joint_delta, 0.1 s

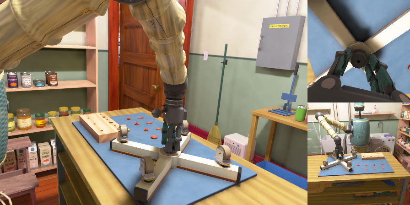R joints 133 44 31 110 -67 -58 -117, 698 -308 95, 0 0 -100, 34 94 0, 50. Torso joints 642. Base. Camera 205 -921 449, 54 81 -25, 84 -54 5

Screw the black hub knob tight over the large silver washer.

R500500499500501501504480 B500500500
